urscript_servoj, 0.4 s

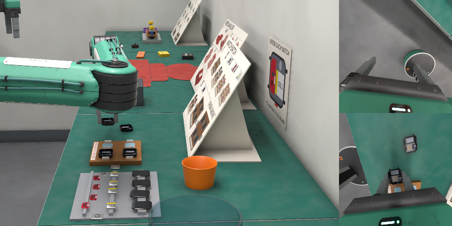R joints 85 28 -85 103 85 -93 3, 555 -66 63, 1 0 -100, 95 -31 1, 37. L joints 7 100 10 107 105 -103 19, 429 545 241, 0 0 -100, 0 -100 0, 110. Torso joints 527. Base. Camera 20 -1450 537, 45 84 -30, 88 -47 0
servoj([1.4790, 0.4851, -1.4917, 1.7898, 1.4908, -1.6176, 0.0468]) # right
rq_move(169) # right
servoj([0.1231, 1.7426, 0.1820, 1.8719, 1.8315, -1.8053, 0.3375]) # left
rq_move(0) # left
set_torso([0.527])
set_base([0.000, 0.000, 0.0000])

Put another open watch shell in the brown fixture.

servoj([1.4496, 0.7037, -1.4932, 1.9714, 1.4810, -1.6033, 0.1153]) # right
rq_move(191) # right
servoj([0.1220, 1.7401, 0.1796, 1.8708, 1.8278, -1.8039, 0.3355]) # left
set_torso([0.528])
set_base([0.000, 0.000, -0.0005])
